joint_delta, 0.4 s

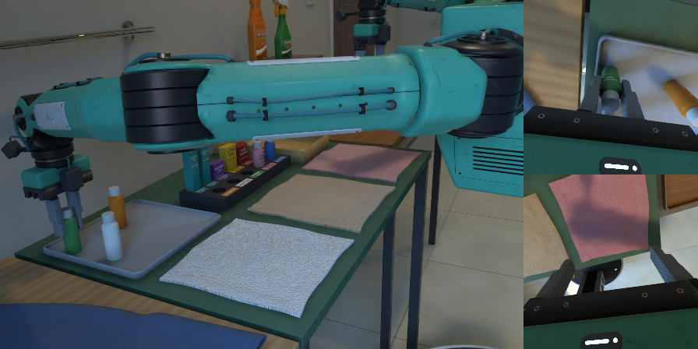R joints 114 60 -92 126 -69 98 -113, 431 -255 989, 0 0 -100, 0 -100 0, 110. L joints 94 51 -104 65 97 -82 19, 702 485 808, 0 0 -100, 10 -99 0, 28. Torso joints 492. Base. Camera -68 942 1173, 55 -77 -33, -82 -57 -6

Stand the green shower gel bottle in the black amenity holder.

R500500500500500500500500 L517500487502509496501496 B500500500
